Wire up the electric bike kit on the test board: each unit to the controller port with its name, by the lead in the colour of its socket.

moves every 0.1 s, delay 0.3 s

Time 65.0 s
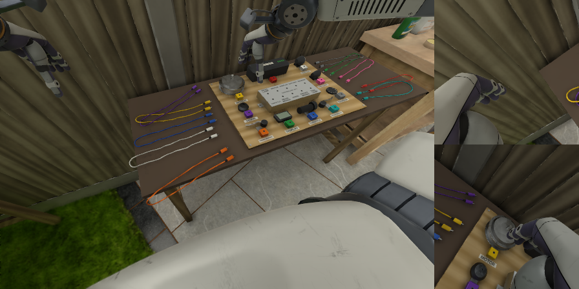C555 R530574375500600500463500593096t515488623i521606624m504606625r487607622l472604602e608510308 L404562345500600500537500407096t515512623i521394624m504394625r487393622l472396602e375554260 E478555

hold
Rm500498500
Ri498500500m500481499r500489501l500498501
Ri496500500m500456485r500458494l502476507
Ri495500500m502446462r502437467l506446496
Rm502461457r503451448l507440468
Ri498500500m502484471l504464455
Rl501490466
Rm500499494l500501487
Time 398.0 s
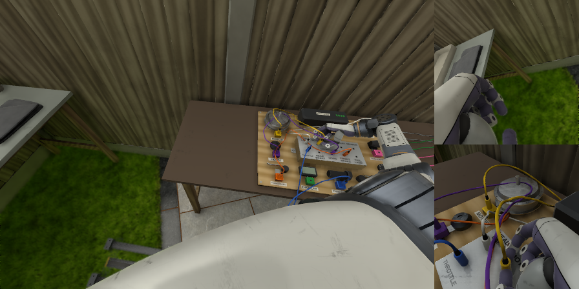C555 R616653358445577467451502587001t517535606i521558608m507545562r490544556l478542551e618596286 L361585267500600500537500407010t517471607i518435608m506457574r490460566l479460559e379585179 E478555

Rt503521487i503479484
Rt503524484i505477482
Rt503526482i506475480
Rt504527480i506474478
hold
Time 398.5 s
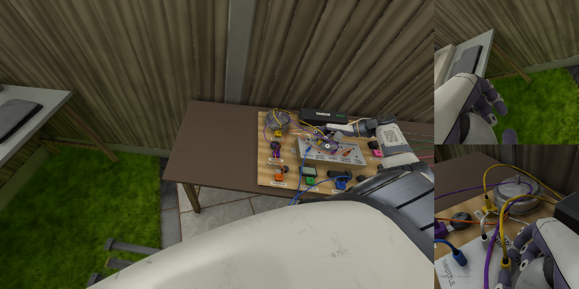C555 R616653358445577468451502587002t518535606i519558607m507545563r490544556l478542551e618596287 L361585267500600500537500407010t517471607i518435608m506457574r490460566l479460559e379585179 E478555

hold
hold
R501504499
R501505498500502500500
R501506498500504500500
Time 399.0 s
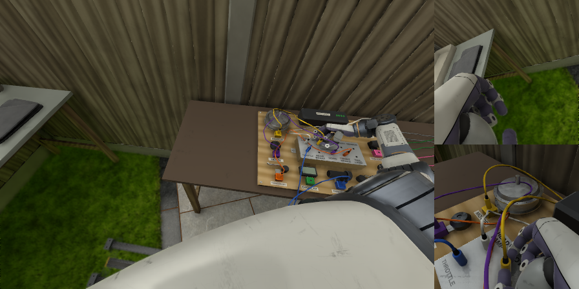C555 R616653358445577468451502587002t519535606i519558607m507545563r490544556l478542551e618596287 L361585267500600500537500407010t517471607i518435608m506457574r490460566l479460559e379585179 E478555

R501507497500507501500
R501508497500509501500
R500509497499511500500
R500509497499513500500e505506475
R500508497499513500500
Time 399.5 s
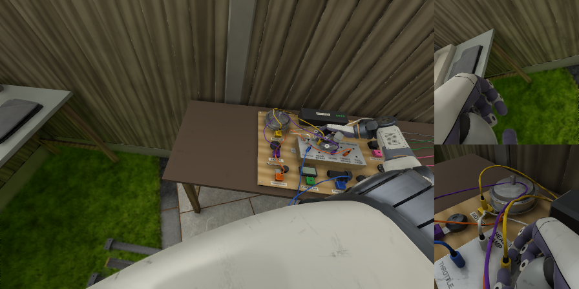C555 R617654358443577472457501590002t520535606i519558607m507545563r490544556l478542551e619597285 L361585267500600500537500407010t517471607i518435608m506457574r490460566l479460559e380585179 E478555

R500508496499512500500
R500508497499508500500
Rt499527479i506475480
R500507497
hold
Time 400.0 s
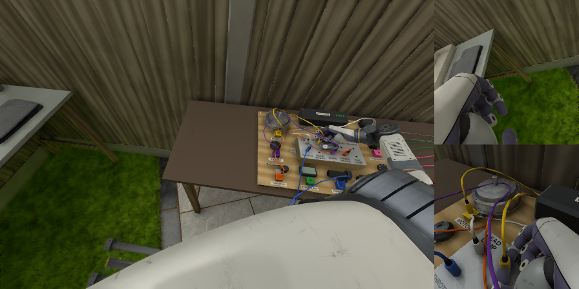C555 R617654359438577484475501597002t522535606i519558607m507545563r490544556l478542551e620599274 L361585267500600500537500407010t517471607i518435608m506457574r490460566l479460559e380585180 E478555

hold
R500507497500492501500
R499508498502485501500
R499508499501480501500
R499508498500481500500
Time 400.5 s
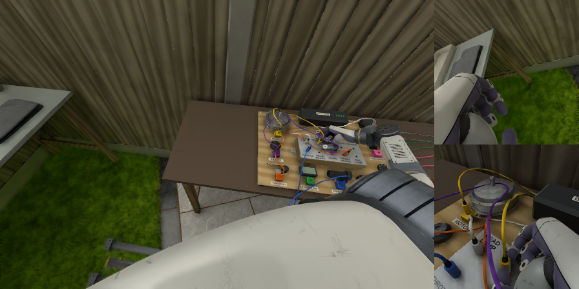C555 R617654359438577485476500597002t521535606i519558607m507545563r490544556l478542551e621599272 L361585267500600500537500407010t517471607i518435608m506457574r490460566l479460559e380585180 E478555

R500509498500491501500
R500510497501503501500
R500511496501511501500
R500511496500514500500t501527479i506474481
R500509497500515500500
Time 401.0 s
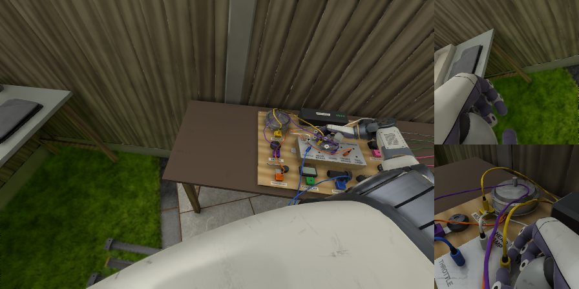C555 R617654358442577473455497589002t521535606i519558606m507545563r490544556l478542551e618597286 L361585267500600500537500407010t517471607i518435608m506457574r490460566l479460559e380585179 E478555

R500509496500514500500
R500509497499510500500
hold
hold
hold
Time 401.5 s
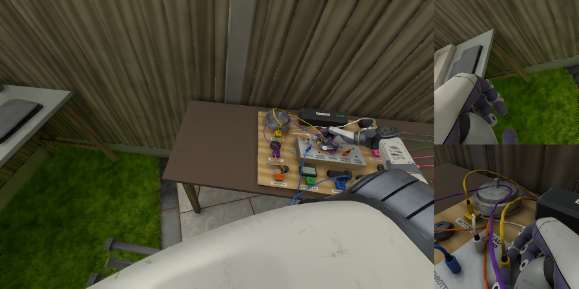C555 R617655359437577488475495597001t521535606i519558607m507545563r490544556l478542551e620601273 L361585267500600500537500407010t517471607i518435608m506457574r490460566l479460559e380585180 E478555

R500506498t501524483i505477484m500500499
R500503498t500520486i504480487r500500499
R500501498499500501500t499516489i503483490l500500499
R500499499t499512492i503487493
Rt499510494i502489495
Rt499508495i502491495l500500501
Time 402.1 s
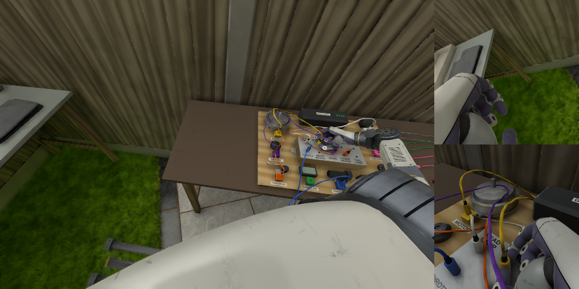C555 R616655358437577489477496597002t521535606i519558607m507545562r490544555l478542551e619601270 L361585267500600500537500407010t517471607i518435608m506457574r490460566l479460559e379585179 E478555

Rt499507496i502491496r500500501
Ri501492496
Rt499506497m500500501
R499499499i501493496
R500498499t500505497
hold
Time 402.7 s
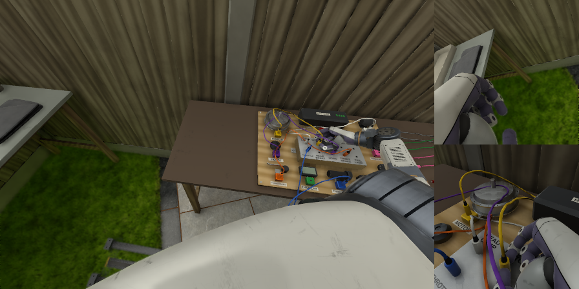C555 R616655358437577488477496597002t519535606i519558608m507545562r490543556l478542551e619601270 L361584267500600500537500407010t517471607i518435608m506457574r490460566l479460559e379585179 E478555

Rt500505498
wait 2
R500499499t500502499i500497498
R500500499t500500499i500499500
R500500498t500498500i500502500
R501498498t500496501i500503500
R507491500t500497501
R514482502t500498500
R518474503t500500499i500501499m500500501r500499501l500500501e511483505
R517469504i500501500m500499505r500498503l501498503
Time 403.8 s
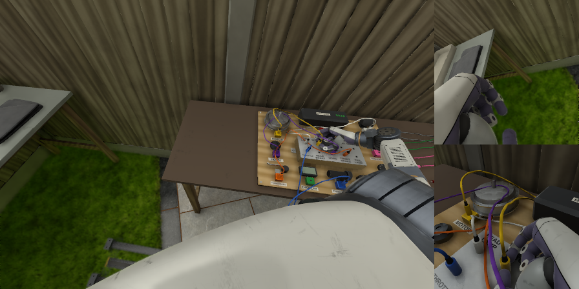C555 R616655358437577488477496597005t519533606i518561608m507545563r490543556l478542551e620601270 L361584267500600500537500407010t517471607i518435608m506457574r490460566l479460559e379585179 E478555

R508460503501499497500t499500500m500500506r500497504l501497504
R499452501502498494500m500500506r500499506l501499503
R488447499502498491500m500500506r500499504l500500502
R482446498502498490500m500499505l500500502
R477447498503498489500r500500502
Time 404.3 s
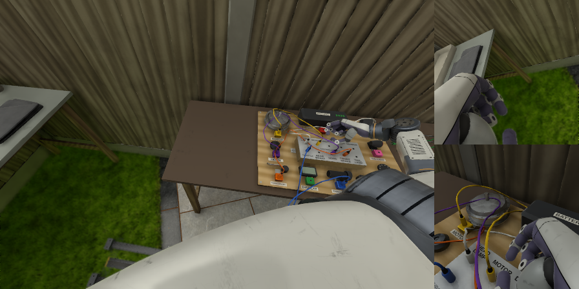C555 R623642359438577488477496597007t519532606i518562608m507544567r490541559l478540554e624594271 L361585267500600500537500407010t517471607i518435608m506457574r490460566l479460559e379585179 E478555

R476449498503498489500r500500502l501500502e509483487
R474451498503498490500r500500502e508483491
R471452497503498490500r500500502l500500502
R467453496503497488500l500500502
R464456496503497487500
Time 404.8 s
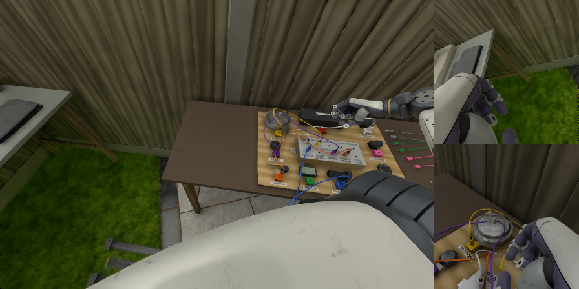C555 R615616358453588490473496596006t518532606i518562608m507544574r490540564l478539557e630586262 L361585267500600500537500407010t517471607i518435608m506457574r490460566l479460559e379585179 E478555

R459461496504497485500
R455468496504497484500
R453475495504497483500
R455482495504497483500
R463488496503497486500
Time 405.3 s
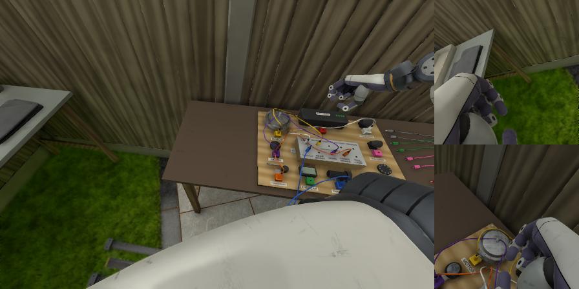C555 R599594357473596494468497595006t518532606i518562608m507544574r490540566l478539559e633579262 L361585267500600500537500407010t517471607i518435608m506457574r490460566l479460559e379585179 E478555

R473492497503497490500
R486496499
hold
R500500500500500500500
hold
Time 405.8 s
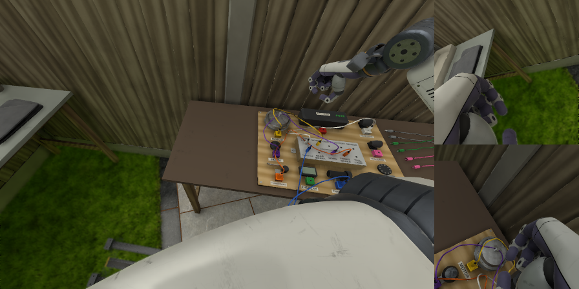C555 R581586355499600499463500593006t518532606i518562608m507544574r490540566l478539559e634570271 L361585267500600500537500407010t517471607i518435608m506457574r490460566l479460559e379585179 E478555

hold
B499499500
B498497498
B496493496
B494489494
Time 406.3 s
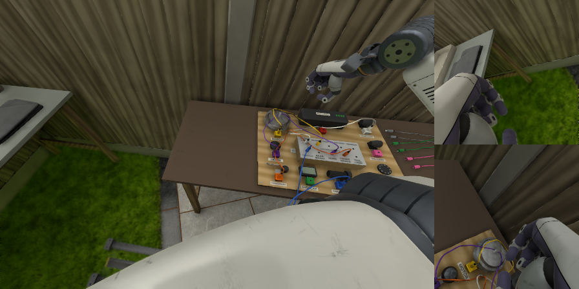C555 R579585355500600500463500593006t518532606i518562608m507544574r490540566l478539559e634569272 L361585267500600500537500407010t517471607i518435608m506457574r490460566l479460559e379585179 E478555

B491485493
B489482491
B488478489
B486474486
B484470485
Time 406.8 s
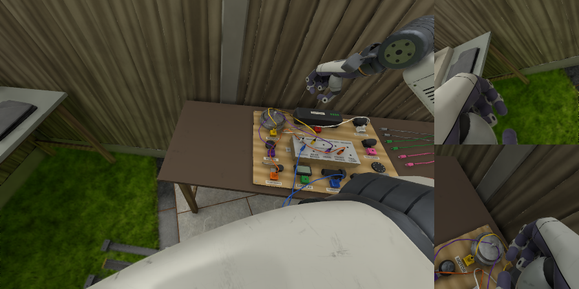C555 R580585355500600500463500593006t518532606i518562608m507544574r490540566l478539559e634569272 L361585267500600500537500407010t517471607i518435608m506457574r490460566l479460559e380585179 E478555

R501500500 B482466483
B480463482
B479459480
B479456479
B478453477
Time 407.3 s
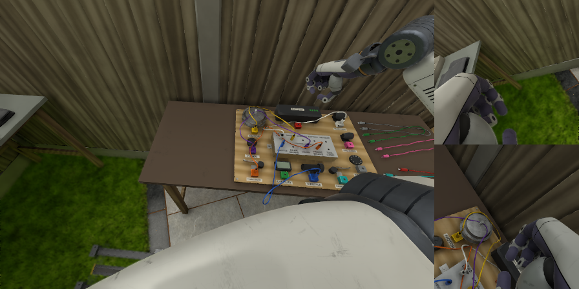C555 R580585355500600500463500593006t518532606i518562608m507544574r490540566l478539559e635569272 L361585267500600500537500407010t517471607i518435608m506457574r490460566l479460559e380585179 E478555

B477449475
B477446474
B477442473
B477439472
B477436472
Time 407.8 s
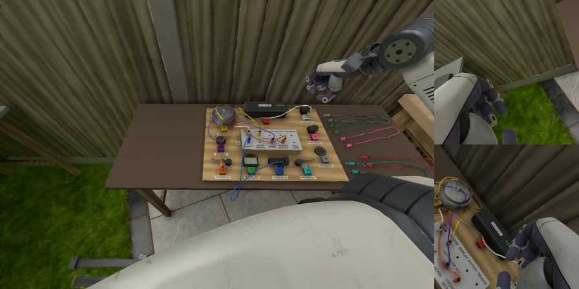C555 R580585355500600500463500593006t518532606i518562608m507544574r490540566l478539559e635569272 L361585267500600500537500407010t517471607i518435608m506457574r490460566l479460559e380585179 E478555

B477433471
B478432470
B480429468
B482427468
B482426468
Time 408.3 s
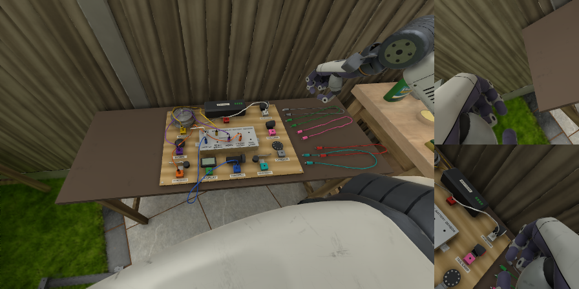C555 R579585355500600500463500593006t518532606i518562608m507544574r490540566l478539559e634569272 L361585267500600500537500407010t517471607i518435608m506457574r490460566l479460559e379585179 E478555

B483425468
B486424468
B487422467
B489423468
B491424468
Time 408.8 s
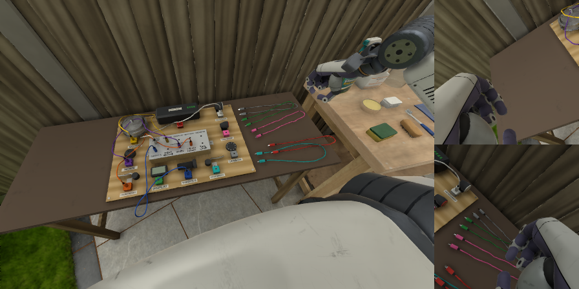C555 R579585355500600500463500593006t518532606i518562608m507544574r490540566l478539559e634569272 L361585267500600500537500407010t517471607i518435608m506457574r490460566l479460559e379585179 E478555

B493424468
B495426468
B497426469
B499428470
B500431471
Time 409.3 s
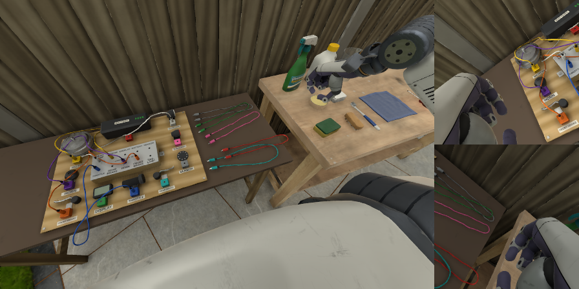C555 R579585355500600500463500593006t518532606i518562608m507544574r490540566l478539559e634569272 L361585267499600500537500407010t517471607i518435608m506457574r490460566l479460559e379585179 E478555

B501433471
B503435472
B504438473
B505441474
B506445476
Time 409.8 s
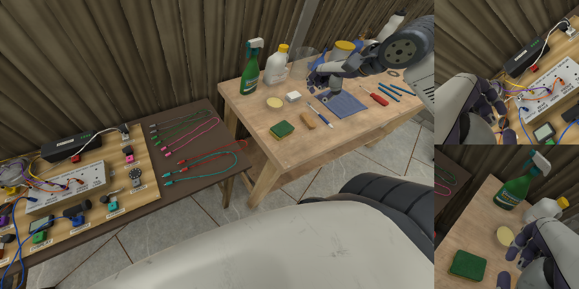C555 R579585355500600500463500593006t518532606i518562608m507544574r490540566l478539559e634569272 L361585267500600500537500407010t517471607i518435608m506457574r490460566l479460559e379585179 E478555

B507448477
B507452479
B507456480
B507460482
B507463484
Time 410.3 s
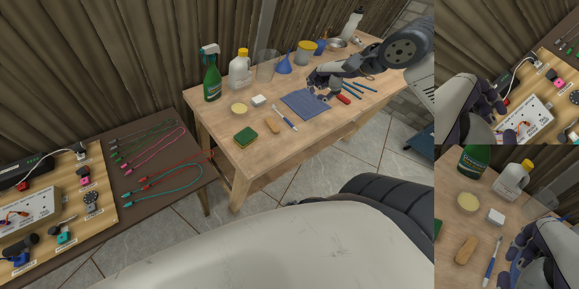C555 R579585355500600500463500593006t518532606i518562608m507544574r490540566l478539559e634569272 L361585267499600500537500407010t517471607i518435608m506457574r490460566l479460559e379585179 E478555

B507467486
B506472487
B505477489
B505481491
B504485493
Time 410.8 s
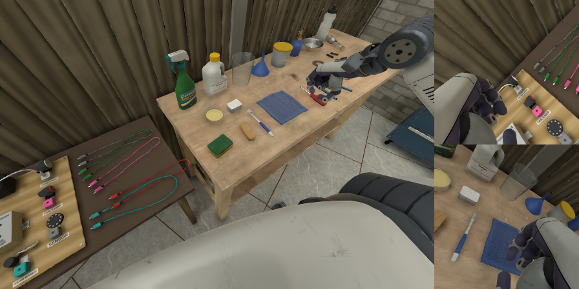C555 R579585355500600500463500593006t518532606i518562608m507544574r490540566l478539559e634569272 L361585267499600500537500407010t517471607i518435608m506457574r490460566l479460559e379585179 E478555

B502488494
B502493496
hold
hold
hold
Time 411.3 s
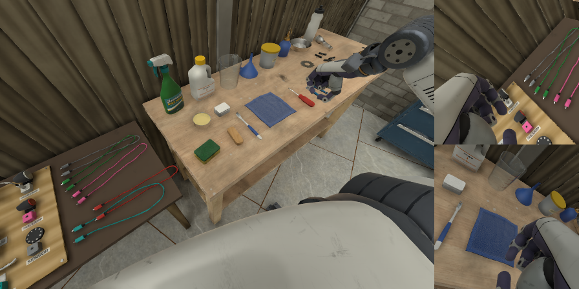C555 R579585355500600500463500593006t518532606i518562608m507544574r490540566l478539559e634569272 L361585267500600500537500407010t517471607i518435608m506457574r490460566l479460559e379585179 E478555

hold
hold
hold
hold
hold
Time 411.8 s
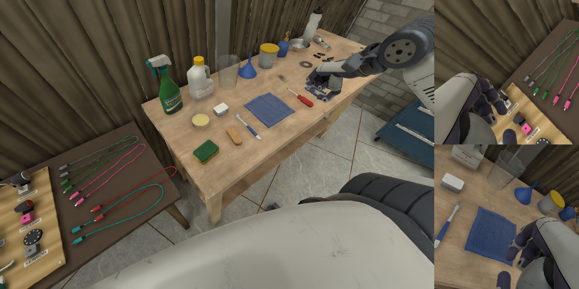C555 R580585355500600500463500593006t518532606i518562608m507544574r490540566l478539559e634569272 L361585267500600500537500407010t517471607i518435608m506457574r490460566l479460559e380585179 E478555

hold
hold
hold
E502500
E514498
